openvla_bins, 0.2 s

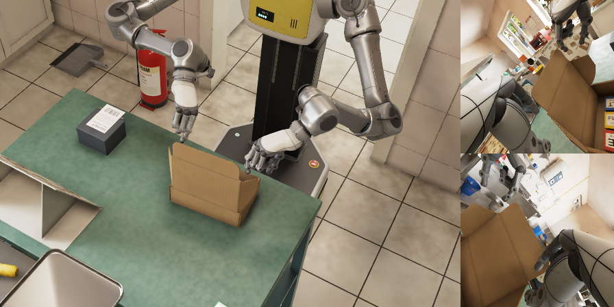R -139 -55 1724, -27 87 41, 25 48 -84, 22, tips 14 23 134, 17 75 135, 7 47 79, -11 43 71. L 80 44 1665, -29 76 58, 89 0 45, 29, tips 13 -19 134, 17 -82 135, 7 -47 80, -11 -43 71. Base. Camera 2362, 5 -66 -75

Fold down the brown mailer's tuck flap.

134 123 124 121 151 146 46 128 129 128 128 128 128 128 128 129 128 128 128 137 130 123 149 115 125 73 128 128 128 128 128 128 128 128 128 128 128 128 128 128 128
